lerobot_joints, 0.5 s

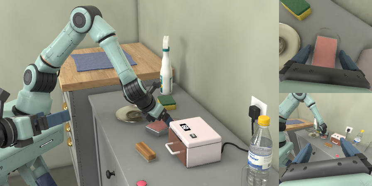R joints 14 17 1 99 60 87 36, 362 -110 267, 0 99 -13, 95 4 29, 94. L joints -11 26 -25 111 106 -42 128, 366 400 31, 11 60 -79, 98 -18 0, 94. Torso joints 283. Camera 1049 -619 670, -57 73 -39, 80 60 -4
{"right_j1.pos": 14.4, "right_j2.pos": 17.1, "right_j3.pos": 1.4, "right_j4.pos": 98.7, "right_j5.pos": 59.9, "right_j6.pos": 87.4, "right_j7.pos": 35.9, "right_grip.pos": 100, "left_j1.pos": -11.2, "left_j2.pos": 26.3, "left_j3.pos": -25.5, "left_j4.pos": 111.1, "left_j5.pos": 105.5, "left_j6.pos": -42.5, "left_j7.pos": 127.9, "left_grip.pos": 100, "t1.pos": 283.2}

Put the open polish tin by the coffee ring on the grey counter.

{"right_j1.pos": 14.4, "right_j2.pos": 17.1, "right_j3.pos": 1.4, "right_j4.pos": 98.7, "right_j5.pos": 59.9, "right_j6.pos": 87.4, "right_j7.pos": 35.9, "right_grip.pos": 100, "left_j1.pos": -15.8, "left_j2.pos": 19.0, "left_j3.pos": -23.1, "left_j4.pos": 112.4, "left_j5.pos": 110.3, "left_j6.pos": -50.7, "left_j7.pos": 122.7, "left_grip.pos": 100, "t1.pos": 283.2}
